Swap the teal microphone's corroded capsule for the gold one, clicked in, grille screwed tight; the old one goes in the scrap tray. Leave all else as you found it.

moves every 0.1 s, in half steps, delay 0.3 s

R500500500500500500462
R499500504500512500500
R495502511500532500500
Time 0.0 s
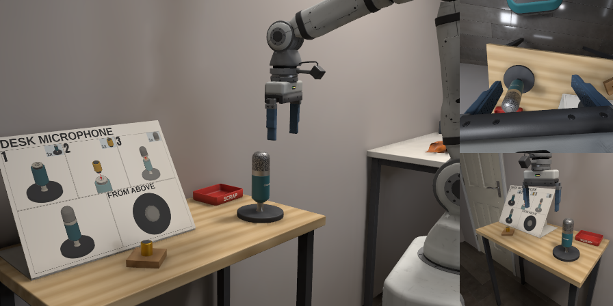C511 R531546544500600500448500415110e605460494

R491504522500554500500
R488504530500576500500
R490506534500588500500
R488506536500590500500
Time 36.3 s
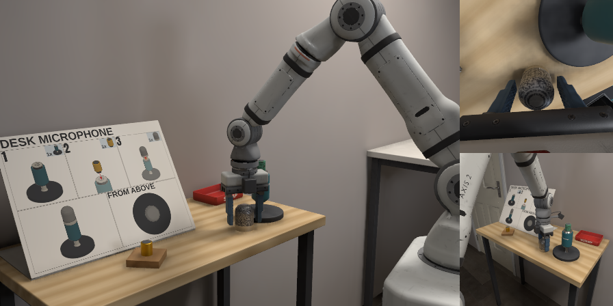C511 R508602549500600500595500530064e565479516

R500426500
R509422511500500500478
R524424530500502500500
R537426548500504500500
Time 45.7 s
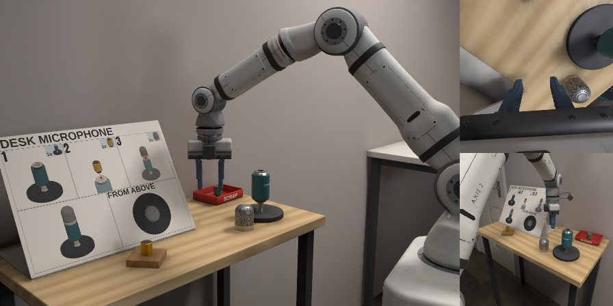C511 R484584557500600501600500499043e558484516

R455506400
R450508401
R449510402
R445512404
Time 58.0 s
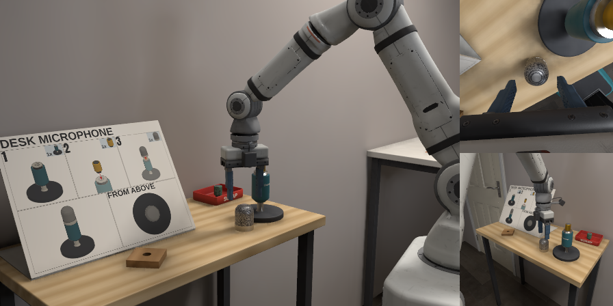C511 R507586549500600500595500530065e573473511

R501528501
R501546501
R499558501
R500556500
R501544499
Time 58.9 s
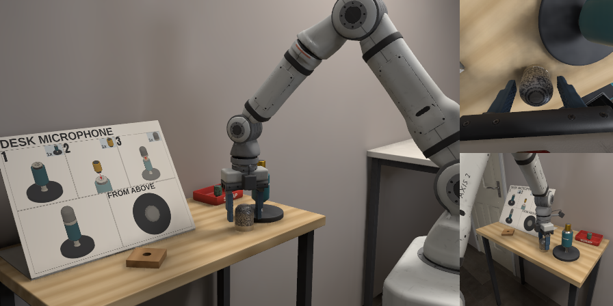C511 R508601549500600500595500530065e566478515

R500498500500500500460
R500498500500500500460
R500500500500500500460
R500500500500500500460
R500500500500500500460
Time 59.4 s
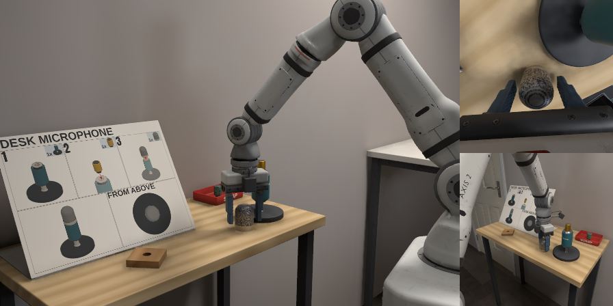C511 R508602549500600500595500530063e566479516

R500500500500500500490
R500500500500500500490
R500500500500500500490
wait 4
R500496500
R500490500
R500482500
R500474500
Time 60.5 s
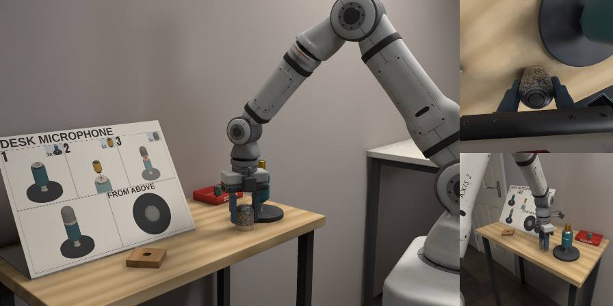C511 R508601549500600500595500530046e566479516

R500466500
R500460500
R501464499
R501474499
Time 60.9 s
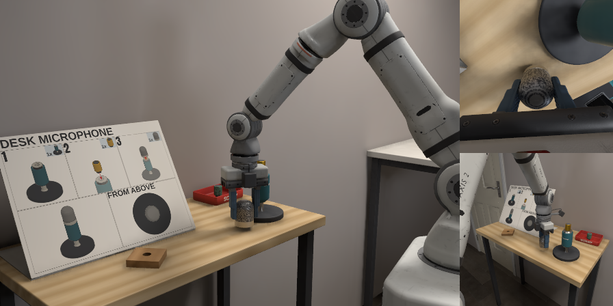C511 R507597549500600500595500530046e568476514

R500486500
R500494500
hold
hold
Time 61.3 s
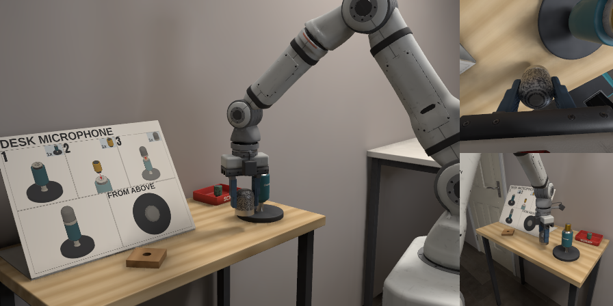C511 R508590549500600500595500530046e571474512

R502480504
R506458511
R512436522
R517422532
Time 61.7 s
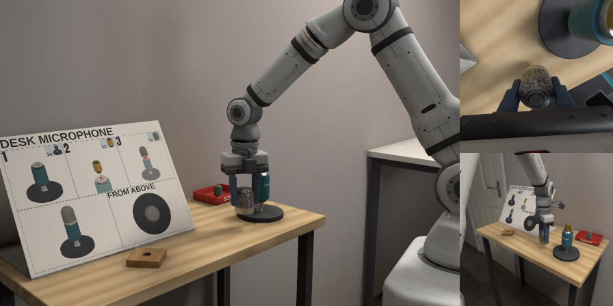C511 R508590549500600500595500530046e571474512

R520414540
R520414543
R523420546501502499500
R524430550
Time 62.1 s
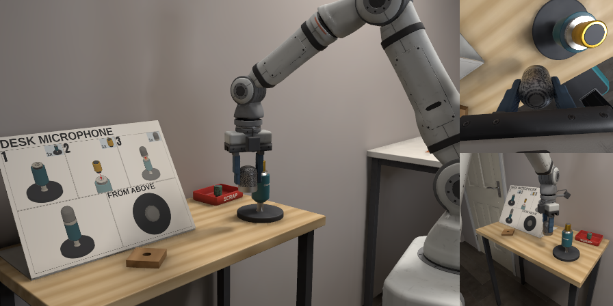C511 R510575555500600500595500530046e577471511

R526444557500500500500
R526460560
R521482547
R514500529
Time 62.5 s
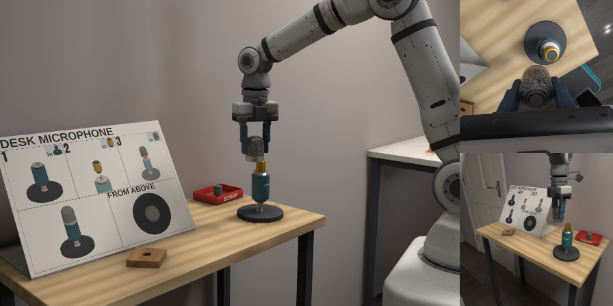C511 R515558565500600500596500529046e584468511

R506518514
R502528504
R500522500
hold
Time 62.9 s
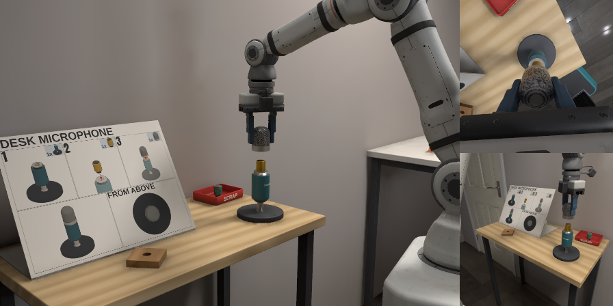C511 R519556574500600500596500530046e585469515

hold
hold
R500518500
R501538499
R500544500
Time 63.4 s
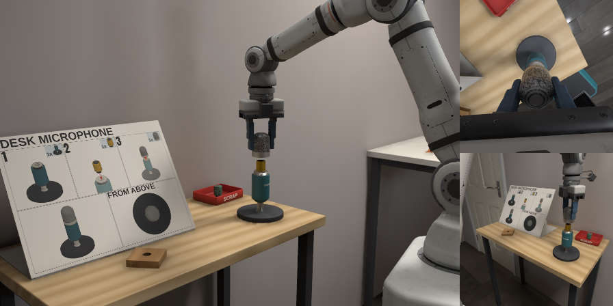C511 R519559574500600500596500530046e584470516

R500536500
R501524499
R501516499
R500512500
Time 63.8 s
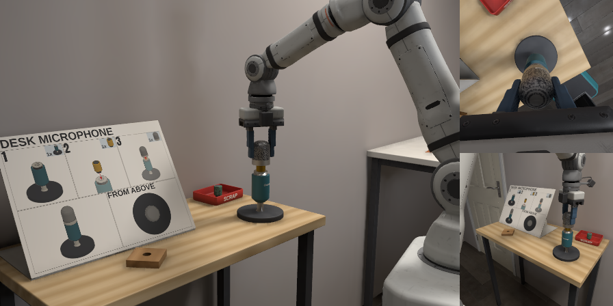C511 R519567574500600500596500530046e582471517

R500512500
hold
hold
R500502500500544500500
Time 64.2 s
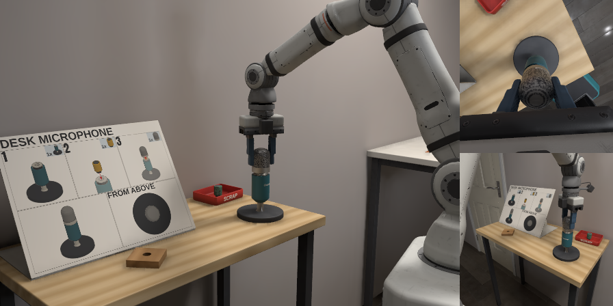C511 R519570574500600500596500530046e581472518

R500502500500590500500
R500502500500608500500
R500502500501610499500
R500502500501610499500
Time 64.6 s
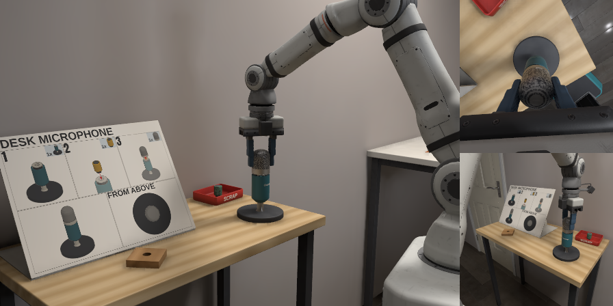C511 R519571574500600500600500508046e581472518

R500502500500608500500
R501502499500608500500
R501502499501610499500
R501502499500610500500
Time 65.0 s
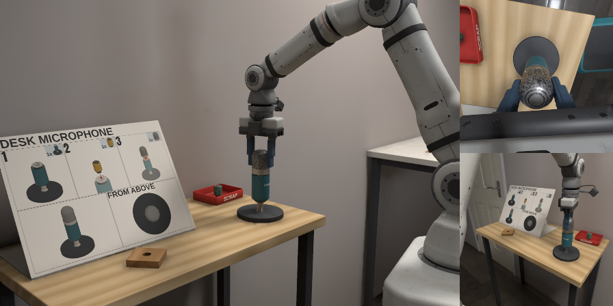C511 R519571574500600500574500433046e581472518

R501502499500610500500
R501502499500610500500
R501502499500610500500
R501502499500610500500
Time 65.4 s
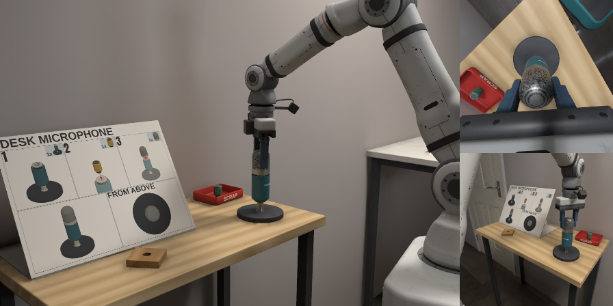C511 R519571574500600500502500400046e581472518

R501502499500610500500
R501502499500608500500
R501502499500608500500
R501502499500610500500
